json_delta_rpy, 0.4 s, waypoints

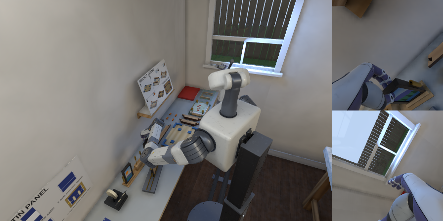R 445 -498 637, 98 -20 5, -18 -93 -31, 96, tips 15 -12 123, 21 106 124, 4 106 125, -13 107 122, -28 104 102. L 629 112 159, -7 20 -98, -95 -32 0, 13, tips 15 -34 124, 23 -62 125, 6 -61 125, -10 -40 63, -21 -39 57. Base. Camera -277 668 1245, 60 -52 -61, -69 -72 -6

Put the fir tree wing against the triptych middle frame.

{"right": {"position": {"x": 0.1, "y": -0.4, "z": -0.6}}, "left": {"position": {"x": 0.1, "y": -0.7, "z": 26.6}, "rotation": {"roll": 0.0, "pitch": -0.1, "yaw": -0.1}, "grip": 0.01, "thumb": {"thumb_x": 2.3, "thumb_y": -22.8, "thumb_z": -8.7}, "index": {"index_x": -1.7, "index_y": 11.5, "index_z": -3.7}, "middle": {"middle_x": -1.0, "middle_y": 12.9, "middle_z": -5.0}, "ring": {"ring_x": 0.1, "ring_y": 0.0, "ring_z": -4.9}, "little": {"little_x": 0.3, "little_y": -0.5, "little_z": -3.6}}, "base": {"forward": -0.2, "left": 0.5, "turn_left": 0.0}}
